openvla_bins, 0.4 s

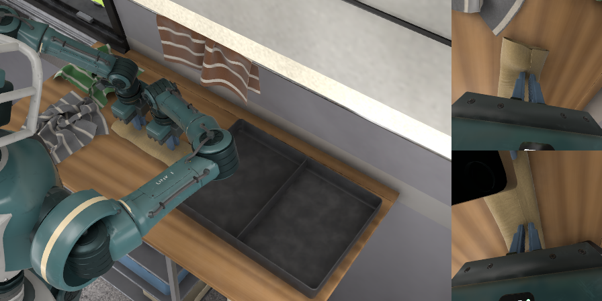R -140 -19 1641, 7 55 83, 61 -68 40, 9. L -235 -74 1684, 8 55 83, 60 -69 40, 9. Base. Camera 1290, 0 -63 -78

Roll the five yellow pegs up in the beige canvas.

135 121 134 128 128 128 22 135 121 133 128 128 128 22 128 128 128
